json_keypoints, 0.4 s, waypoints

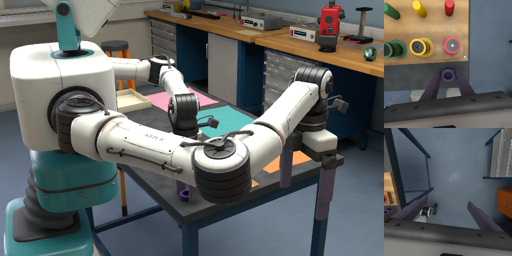R 485 -355 115, 0 0 -100, 0 -100 0, 128. L 328 -46 -14, 0 0 -100, 28 -96 0, 47. Base. Camera -26 -1048 628, 32 86 -39, 93 -35 -2
{"right": {"points": [484.8, -354.7, 235.1, 484.9, -280.7, 115.1, 484.8, -428.7, 115.1]}, "left": {"points": [328.6, -45.0, 106.4, 337.4, -77.5, -13.5, 318.8, -13.7, -13.7]}, "base": [0.0, 0.0, 0.000]}

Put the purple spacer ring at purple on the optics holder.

{"right": {"points": [485.0, -354.6, 235.1, 485.1, -280.6, 115.1, 485.0, -428.6, 115.1]}, "left": {"points": [328.6, -45.0, 106.4, 335.9, -72.3, -13.5, 320.3, -18.9, -13.7]}, "base": [-0.1, 0.0, 0.000]}
